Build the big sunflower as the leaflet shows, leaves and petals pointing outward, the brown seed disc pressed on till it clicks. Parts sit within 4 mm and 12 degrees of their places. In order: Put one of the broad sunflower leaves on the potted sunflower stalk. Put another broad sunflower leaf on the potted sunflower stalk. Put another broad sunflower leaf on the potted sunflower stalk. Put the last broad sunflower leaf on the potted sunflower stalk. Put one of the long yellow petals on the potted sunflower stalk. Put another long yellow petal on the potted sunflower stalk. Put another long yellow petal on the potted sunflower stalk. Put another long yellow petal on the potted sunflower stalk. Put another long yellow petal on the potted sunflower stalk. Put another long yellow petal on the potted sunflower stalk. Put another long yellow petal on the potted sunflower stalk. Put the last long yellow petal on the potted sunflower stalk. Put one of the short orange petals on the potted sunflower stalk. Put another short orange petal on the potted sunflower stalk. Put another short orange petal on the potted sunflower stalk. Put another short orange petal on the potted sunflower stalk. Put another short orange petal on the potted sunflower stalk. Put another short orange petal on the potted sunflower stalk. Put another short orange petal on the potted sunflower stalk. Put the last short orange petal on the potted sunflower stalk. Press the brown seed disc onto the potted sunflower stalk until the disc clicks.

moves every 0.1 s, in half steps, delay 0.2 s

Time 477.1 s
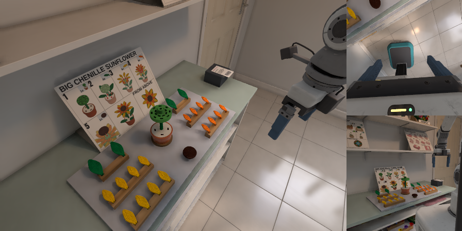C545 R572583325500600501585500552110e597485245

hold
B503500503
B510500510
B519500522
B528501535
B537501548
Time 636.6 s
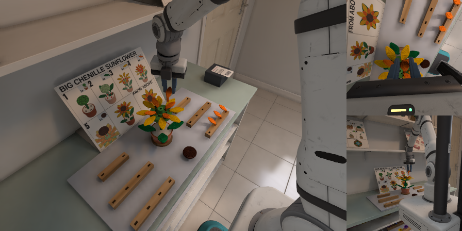C545 R495604385502600509597500477022e538499313

R500510500
hold
hold
hold
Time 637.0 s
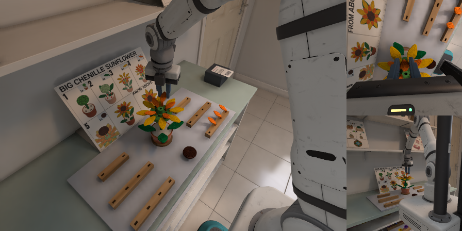C545 R492610385502600509597501476022e535501316

R500502500497500500500
R499506501493498502500
R500510503490498502500
R500510503
R500508500
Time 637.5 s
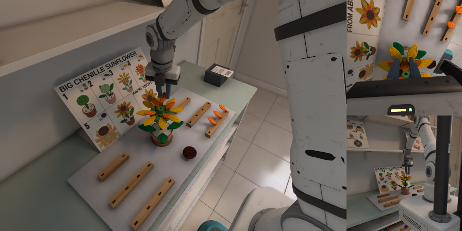C545 R492610385501600507597500477022e535502317

R500508497
R501506499
R500504500
R500504500
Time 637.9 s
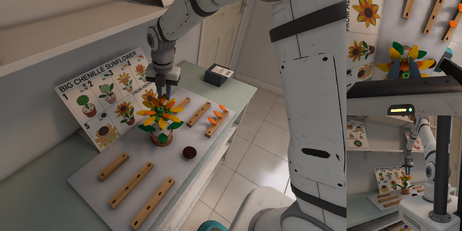C545 R492612385501600504597500477022e534503319

R499508499
R500510500
R500510500
R501506499
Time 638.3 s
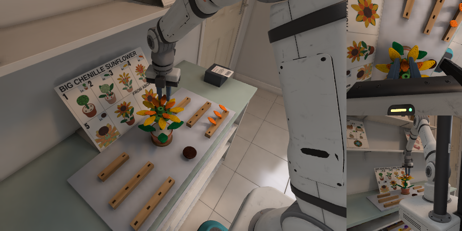C545 R492614385501600504597500477022e534503319

hold
R500500500
hold
R500500500500500500510
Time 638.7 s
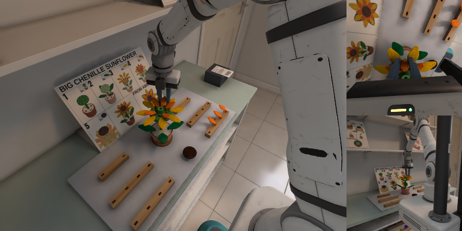C545 R492615385501600504597500477022e534504320

R500498500500500500505
hold
hold
hold
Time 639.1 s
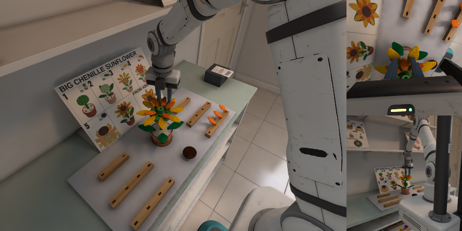C545 R492615385501600504597500477032e534504320

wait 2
R500492500
R500482500
R500468500
R503462500
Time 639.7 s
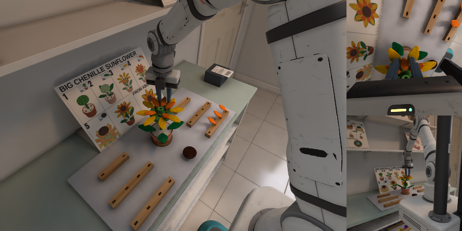C545 R492615385501600504597500477027e534504320

R518472504500498500500
R538492506499494499500
R565516510499478499500
R584534514499460501500
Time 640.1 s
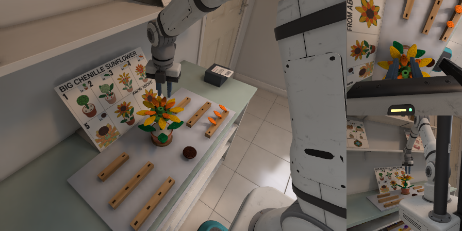C545 R493608386501600504597500477027e536501317

R591548515497442500500
R589552513497430500500
R585556512497424500500
R585556512497422500500
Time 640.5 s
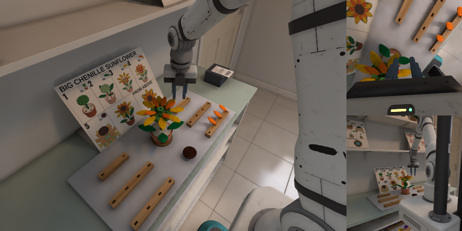C545 R509614388500600503600500503027e542501320

R582560512499422499500
R581564514499426499500
R580570512499438499500
R575574511499456499500
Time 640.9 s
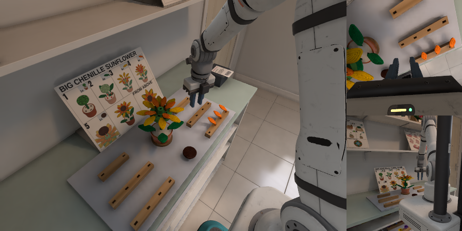C545 R526626391499600501584500555027e548504327

R557566507499476499500
R534552505
R516530501501498499500
R507514501
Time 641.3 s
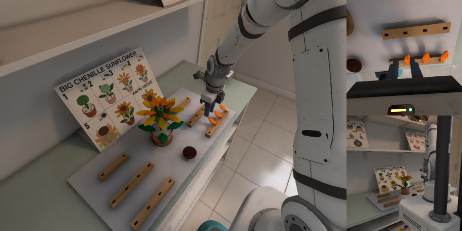C545 R541641394500600499561501579027e553511336

R503504500
R500502500
hold
hold
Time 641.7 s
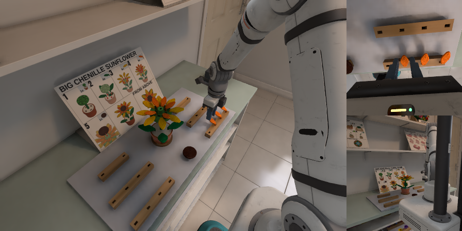C545 R543645394500600500560500580027e553513339

R500512500500500500505
R500524500
R499528501
R499520501501500501500
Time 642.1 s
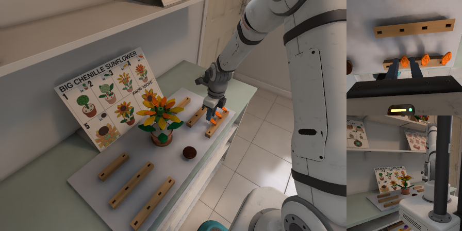C545 R543647394500600500560500580027e553513340

R499512499
hold
hold
hold
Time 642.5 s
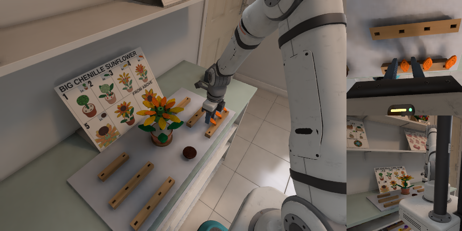C545 R543651394500600500560500580032e553516342

hold
hold
R500500500500500500468
hold
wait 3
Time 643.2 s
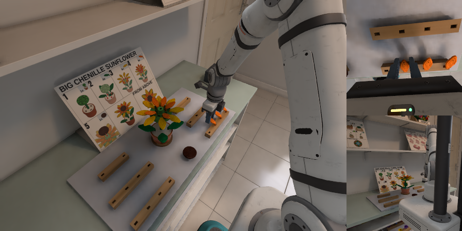C545 R543651394500600501560500580022e553516342

hold
R501496499
R501488499
R501476499
R500464500
R490452499
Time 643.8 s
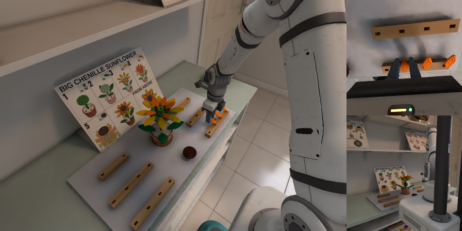C545 R543649394499600501560500580022e553515341

R474440495
R453428488500496500500
R429418482501490501500
R413412478502482504500
